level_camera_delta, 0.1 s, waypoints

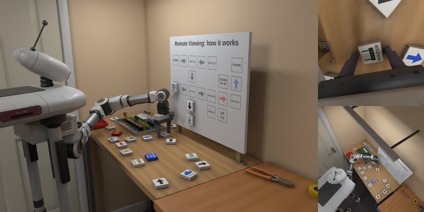R 13 505 1442, 0 100 0, -72 1 -70, 68. Base. Camera 523, -1 23 97, 100 3 0

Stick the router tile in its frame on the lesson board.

R500500500500499500473 B499500500
